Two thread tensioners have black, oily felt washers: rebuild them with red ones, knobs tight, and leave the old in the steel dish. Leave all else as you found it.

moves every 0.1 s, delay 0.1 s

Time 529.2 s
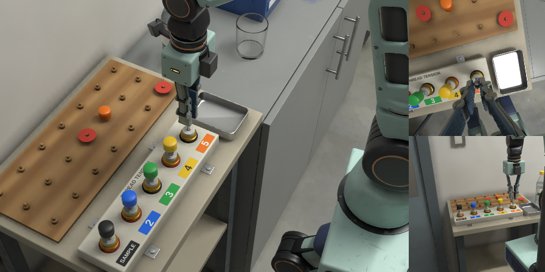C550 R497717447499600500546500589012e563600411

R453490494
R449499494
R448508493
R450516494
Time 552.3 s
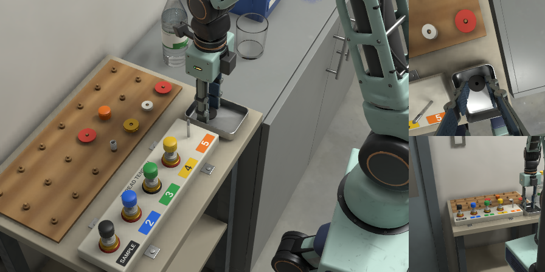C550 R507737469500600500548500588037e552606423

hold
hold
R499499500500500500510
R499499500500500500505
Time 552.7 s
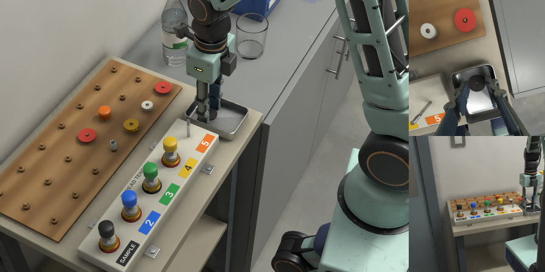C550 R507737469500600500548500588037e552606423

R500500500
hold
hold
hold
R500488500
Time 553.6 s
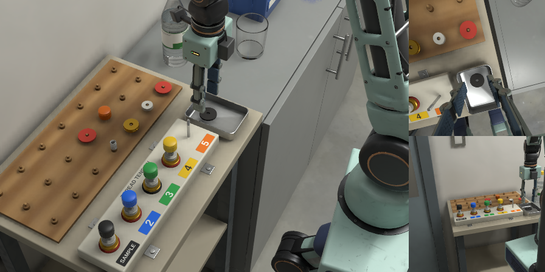C550 R505726470500600501548500588048e555604421

R461492527499499499500
R457504530
R460509528500499500500
R473515519
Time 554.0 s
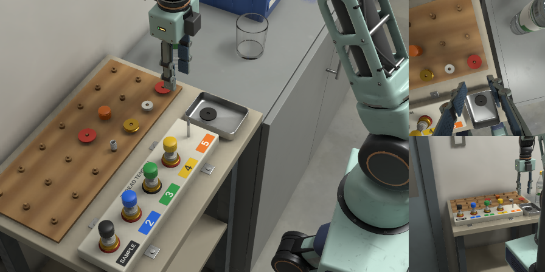C550 R488724482501600499547500588048e545610427

R485518511
R493515505
R498508501
hold
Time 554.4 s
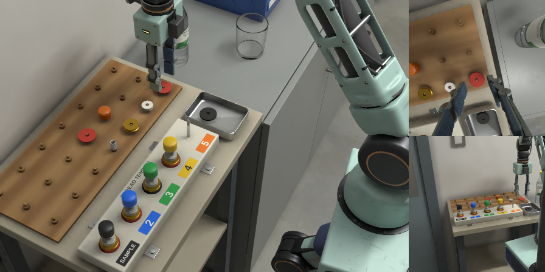C550 R482730486501600499546500589048e537617433

hold
hold
R500506500
R500510501
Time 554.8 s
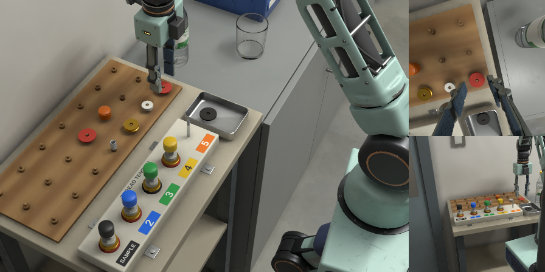C550 R482730486500600500546500589048e537617433

R500512501
R500511501
R500507500
hold
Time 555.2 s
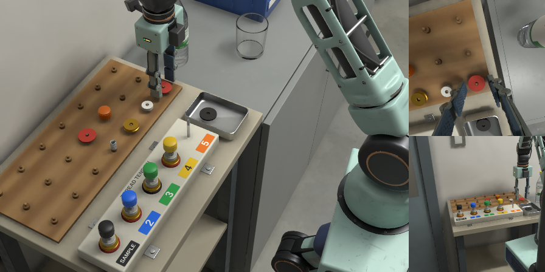C550 R482735486501600500546500589048e536618434

hold
R500500500500500500482
hold
hold
hold
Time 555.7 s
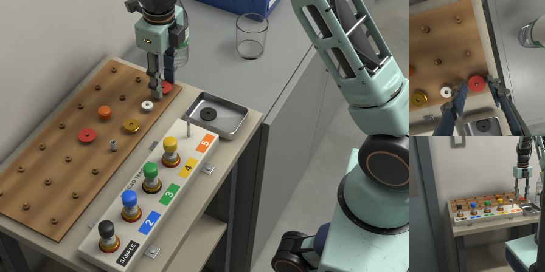C550 R482735486500600500546500589041e535619434

hold
hold
hold
R500500500500500500504
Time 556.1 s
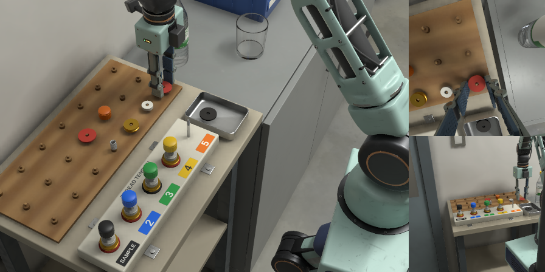C550 R482735486500600500546500589037e535619434

hold
hold
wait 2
R500491500
R500480500
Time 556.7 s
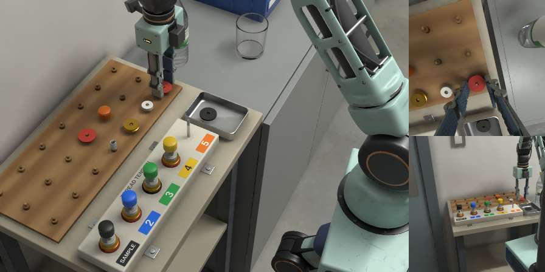C550 R482735486501600500546500589037e535619434

R500468498
R502461495
R505459486500500500500
R509463477
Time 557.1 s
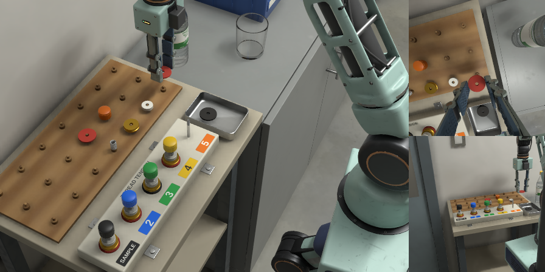C550 R482721485500600500546500589037e540614431

R513478465
R516492458
R517499454
R517500454
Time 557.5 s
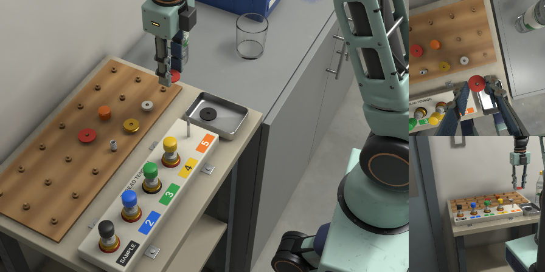C550 R489712469500600501546499589037e550606421

R517502455
R517505458
R512509468
R506512482
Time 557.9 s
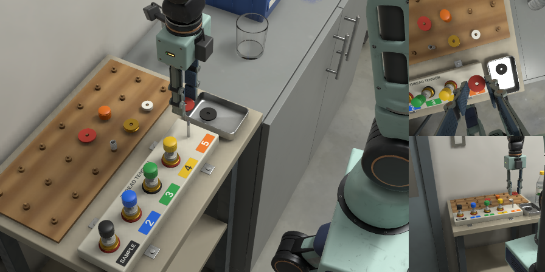C550 R496714450500600501546499589037e562601412

R502511493
R501507498
R500503500
hold
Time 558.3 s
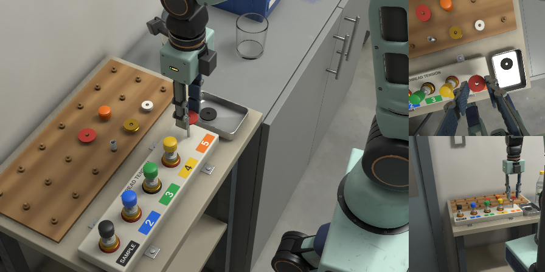C550 R497718447500600500546500589037e562600411

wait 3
R500501500
R500503501
R500505501
R500506500
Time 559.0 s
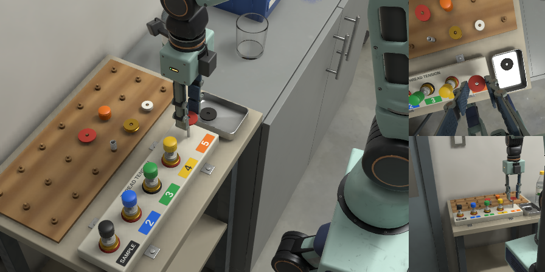C550 R497718447500600500546500589037e562601411

hold
R500502500
hold
hold
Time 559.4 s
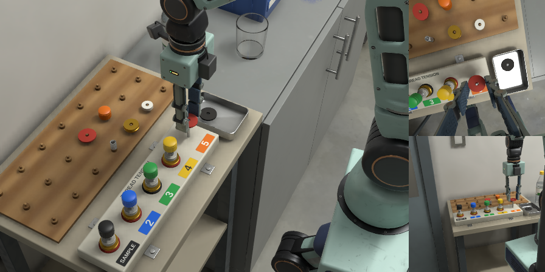C550 R497720447500600500546500589037e561601412

R500510500
R500521500
R500527500
R500524500500500501511
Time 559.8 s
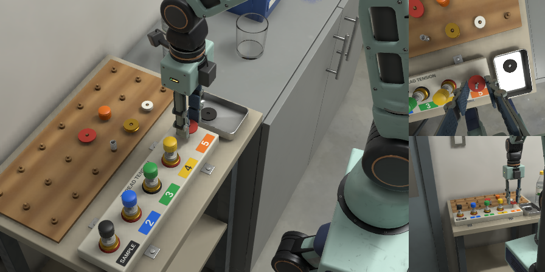C550 R497726447501600500546500589037e558602413

R500514500
hold
R500500500
hold
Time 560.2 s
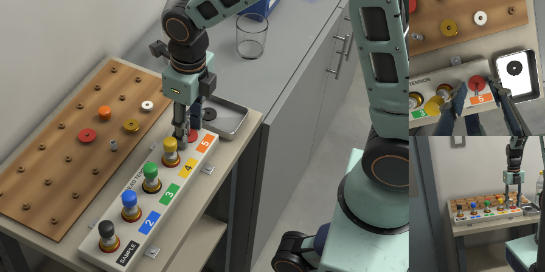C550 R497731447500600500546500589048e555603414

hold
R500492500
R500483500
R500474500
R499470500500500500496
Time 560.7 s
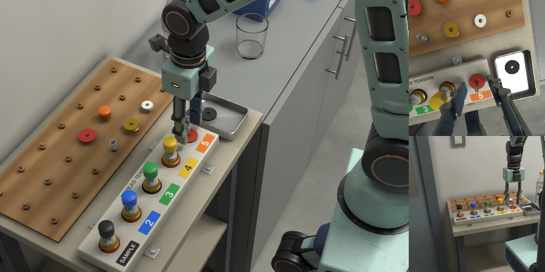C550 R497726447500600500546500589048e557602413

R490468503
R479469507
R467482511
R458495513
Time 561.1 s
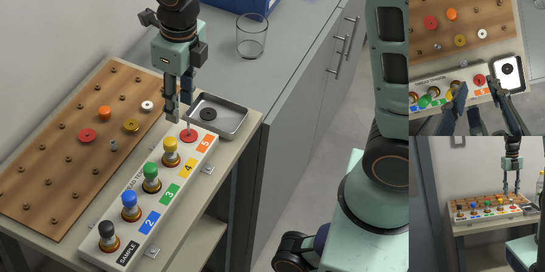C550 R491713449499600500546500589044e561601412

R454506514
R456514513
R464525511
R473534508
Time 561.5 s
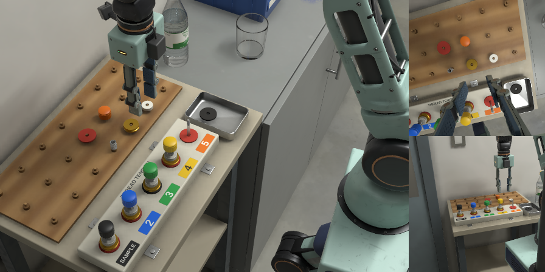C550 R472716455500600500546500589044e545608417

R484533505
R493525503
R499515501
R500508500
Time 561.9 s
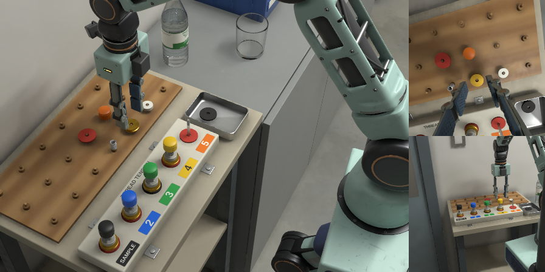C550 R467729457500600500546500589044e534614421

hold
hold
hold
R501505500
R501509500
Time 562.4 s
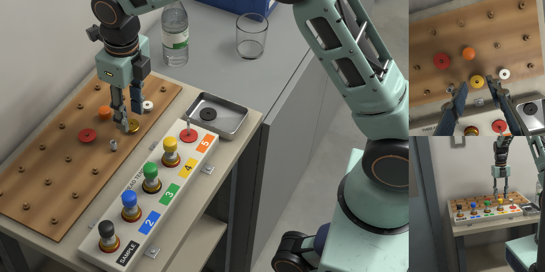C550 R466730457499600500546500589044e534615422

R501511500
R501510500
R501506500
R500502500
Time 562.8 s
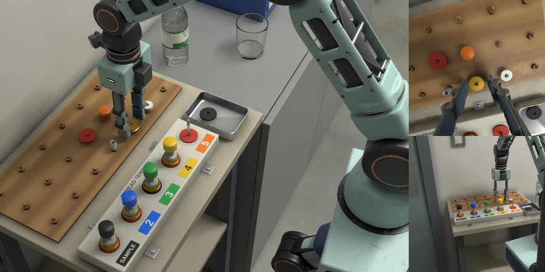C550 R467735457500600500546500589044e533616422

hold
R499500500500500500481
hold
hold
hold
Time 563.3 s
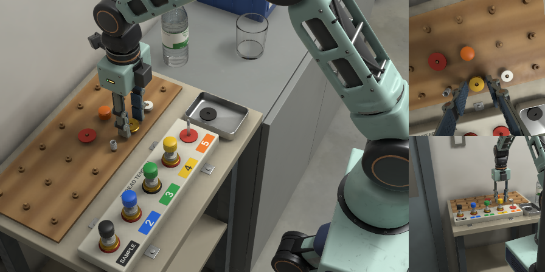C550 R467735457500600500546500589037e532616422

hold
hold
hold
hold
R500491500
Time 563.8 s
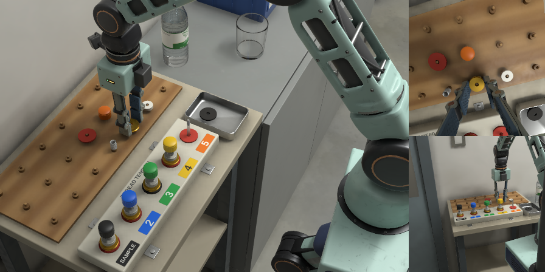C550 R467735457500600500546500589032e532616422

R501480500
R502467500
R506460498
R515459495
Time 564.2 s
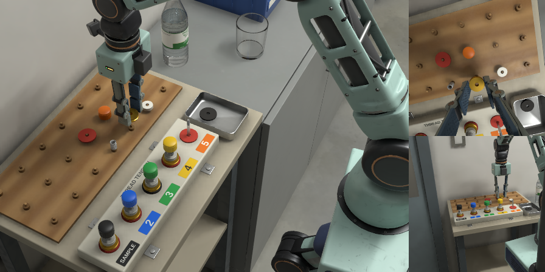C550 R467724457499600500546500589032e536613421

R524464492
R535479489
R544492486
R547501485
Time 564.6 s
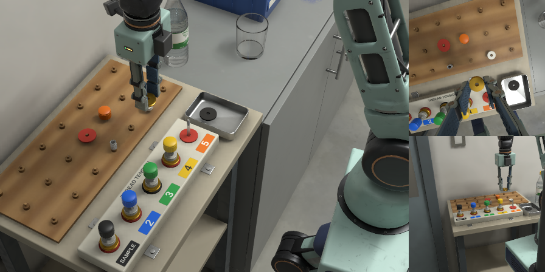C550 R480712453499600500546500589032e549606416

R544504486
R532509489
R519512494
R508511498
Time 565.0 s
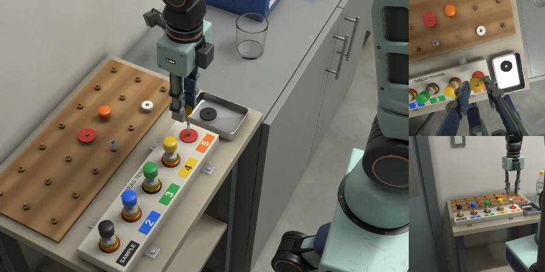C550 R496715448499600500546500589032e563600411

R502507500
hold
hold
hold
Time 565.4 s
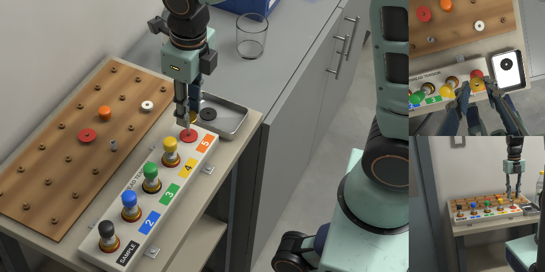C550 R497717447500600500546500589032e563600411

hold
R500501500
R500502499
R500504499
R500505500
R500505500
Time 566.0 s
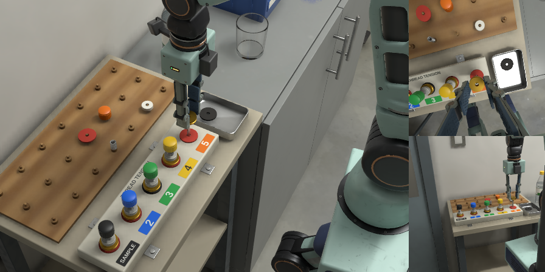C550 R497718447500600500546500589032e562600411

hold
hold
hold
R500510500
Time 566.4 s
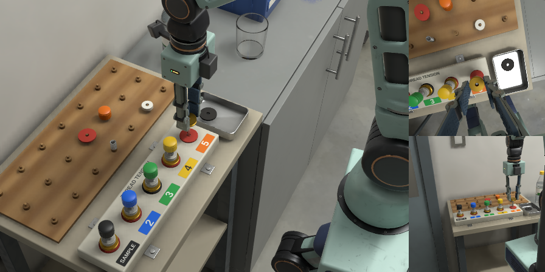C550 R497719447500600500546500589032e562601412

R500520500
R500524500
R500522500500500500512
R500513500
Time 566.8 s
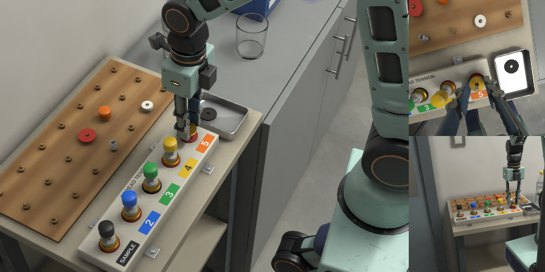C550 R497728447500600500546500589032e558602413

R500504500
hold
hold
hold
R500493500
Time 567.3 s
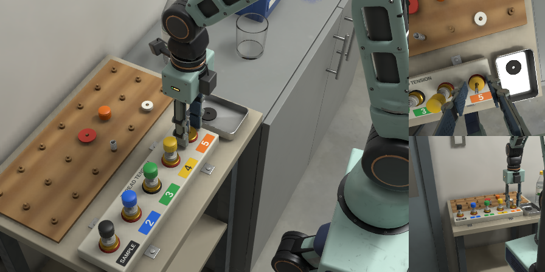C550 R497730447500600500546500589044e556603414

R500486500
R500478500
R499474501500500499492
R493469508
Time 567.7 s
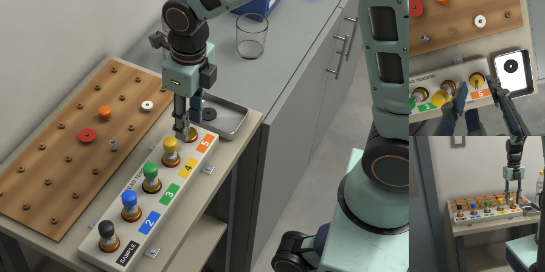C550 R497724447500600500546500589044e559601413

R485470517
R476481526
R469495533
R467506536
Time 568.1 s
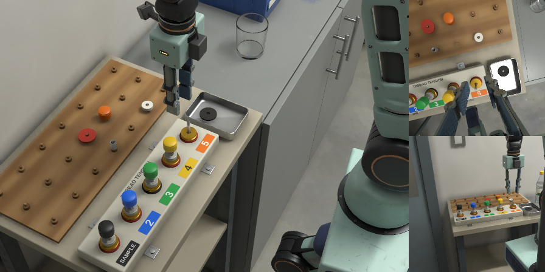C550 R491712454500600500546500589036e558602414

R468514535
R473525529
R479534521
R488532512
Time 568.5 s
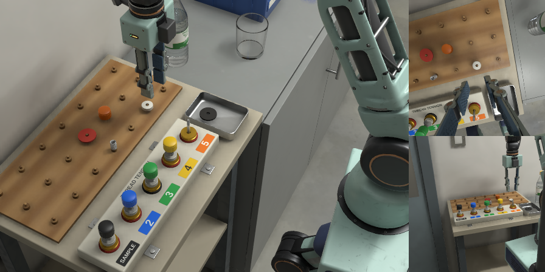C550 R477718468501600499546500589036e542610423

R496525505
R500516501
R500508500
R500503500
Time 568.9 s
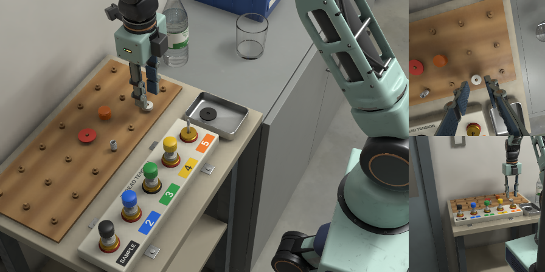C550 R474729471501600500546500589036e536615427

hold
hold
hold
R500504500
R499509500
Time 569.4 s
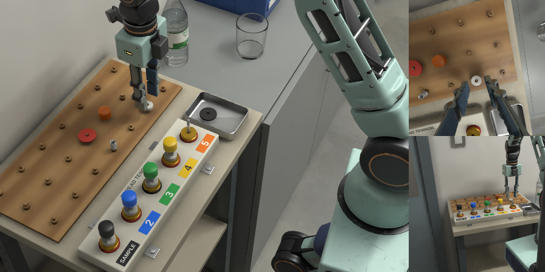C550 R474730471500600500546500589036e536615427

R499511500
R499509500
R500505500
hold
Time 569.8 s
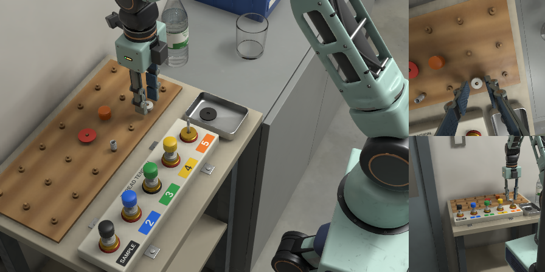C550 R474734471501600500546500589036e534617428

hold
R500500500500500500481
hold
hold
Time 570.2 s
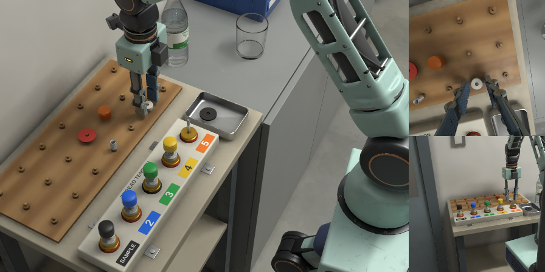C550 R474734471500600500546500589033e534617428

hold
hold
hold
hold
R500500500500500500504
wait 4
R500492500
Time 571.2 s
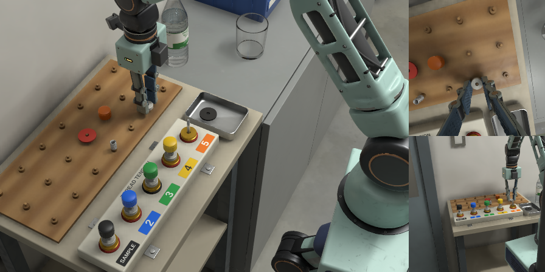C550 R474734471500600500546500589024e534617428

R500481500
R502467499
R504458496
R511458488
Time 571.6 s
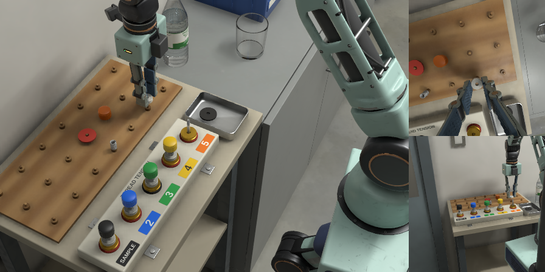C550 R474727471500600500546500589024e537614427

R519465480
R528480471
R532494465
R534501463
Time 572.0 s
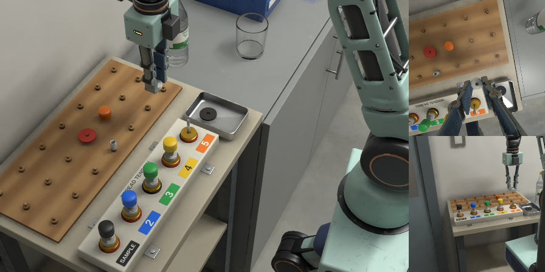C550 R482712463500600500546500589024e549606419

R532503465499499500500
R524509474
R514513485
R506512493
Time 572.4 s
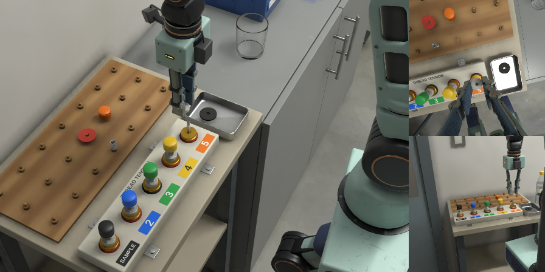C550 R496714449499600500545500589024e563600411

R502506498
R500502500
hold
hold
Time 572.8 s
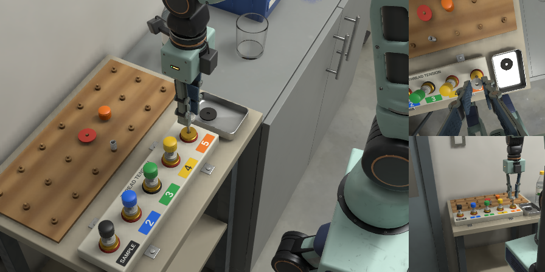C550 R497717447500600500545500589024e563600411

hold
R500501500
R499503500
R500504500
R500505500
R500505500
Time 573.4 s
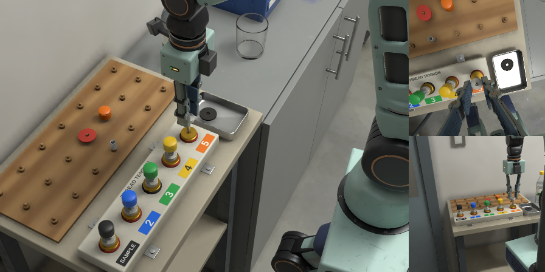C550 R497718447500600500545500589024e562600412

hold
R500501500
hold
hold
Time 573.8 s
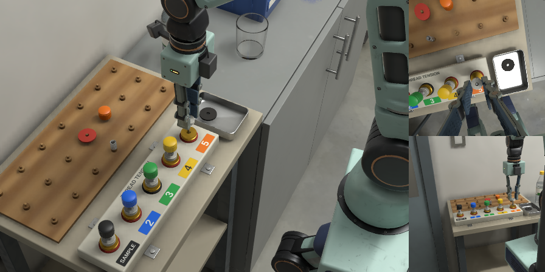C550 R497720447500600500545500589024e561601412

R500508500
R500515500
R500519500
R500517500500500500512
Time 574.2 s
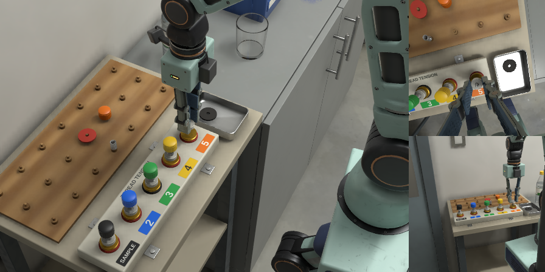C550 R497724447500600500546500589024e560601413

R500510500
R500503500
hold
hold
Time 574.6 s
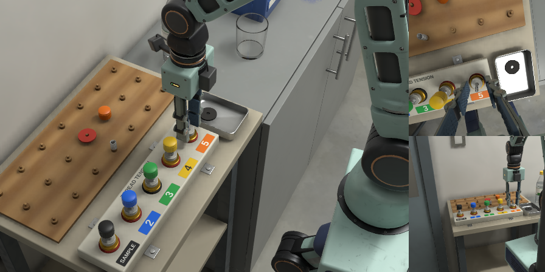C550 R497728447500600500546500589036e557602414

hold
R500495500
R500490500
R500484500
R498479500500500500489
